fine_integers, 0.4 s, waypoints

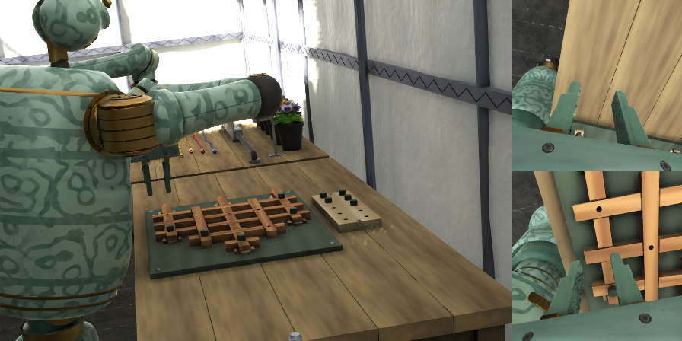R 322 16 96, 1 0 -100, 86 -52 0, 31. L 523 304 157, 0 0 -100, 85 -53 0, 37. Base. Camera -679 -1419 515, 66 72 -23, 72 -69 -10
32153,1604,9604,-27358,-15427,-103,3148,52282,30373,15748,-27457,-15247,-67,3682,0,0,0

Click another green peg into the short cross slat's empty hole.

32168,1552,9585,-27282,-15384,-76,3147,52237,30270,15738,-27447,-15247,-150,3682,2141,3496,275
